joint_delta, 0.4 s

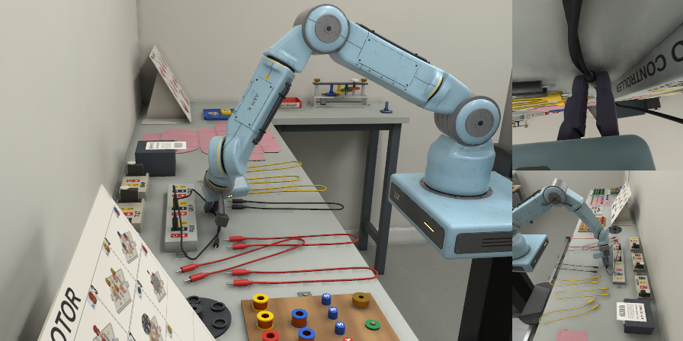R joints 1 57 10 92 126 -52 -34, 652 -45 16, 18 -53 -83, 95 32 1, 11. Torso joints 529. Base. Camera 711 1104 511, -14 -93 -33, -99 14 2

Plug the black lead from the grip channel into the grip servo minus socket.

R497448503548405489404490 B500500500
